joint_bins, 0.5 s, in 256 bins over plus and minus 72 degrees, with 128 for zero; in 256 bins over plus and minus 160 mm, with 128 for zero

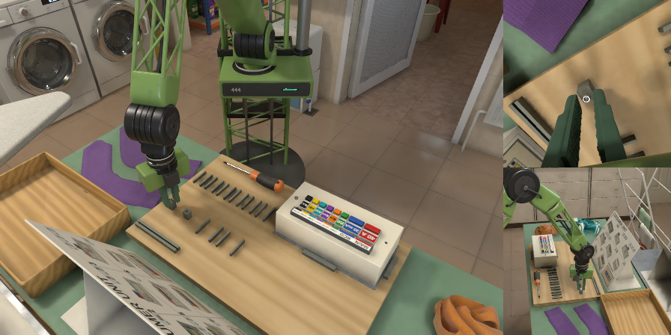R joints 14 41 108 0 31 -54, 803 -180 45, 1 0 -100, -64 77 0, 16. Torso joints 581. Base. Camera 1437 62 720, -75 -5 -66, -4 100 -3

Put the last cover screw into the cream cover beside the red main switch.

128 128 128 128 128 129 0 128 128 128 128
